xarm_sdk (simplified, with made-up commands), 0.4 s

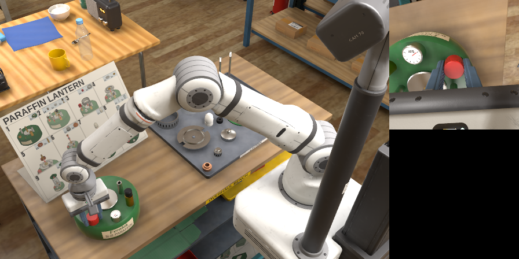R 383 528 83, -1 0 -100, 9 100 0, 31. Base. Camera -321 721 1074, 56 -45 -69, -63 -78 0
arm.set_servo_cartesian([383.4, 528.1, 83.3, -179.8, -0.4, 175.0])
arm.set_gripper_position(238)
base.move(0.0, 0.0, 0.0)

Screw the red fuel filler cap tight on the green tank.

arm.set_servo_cartesian([382.1, 528.3, 83.1, -179.8, -0.4, 174.5])
arm.set_gripper_position(354)
base.move(0.1, 0.0, 0.0)
